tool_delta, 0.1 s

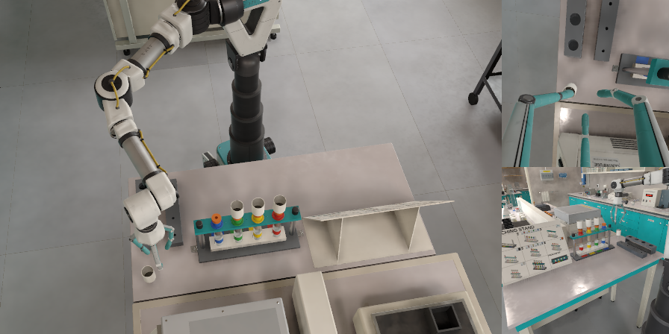R -273 1463 656, 1 100 0, 97 -1 -24, 55, tips 0 -34 199, 29 17 200, -29 17 199. Base. Camera 1624, 1 83 56, 100 -1 0

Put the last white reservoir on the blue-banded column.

R471465538502499500499t500500500i499500500m500500500
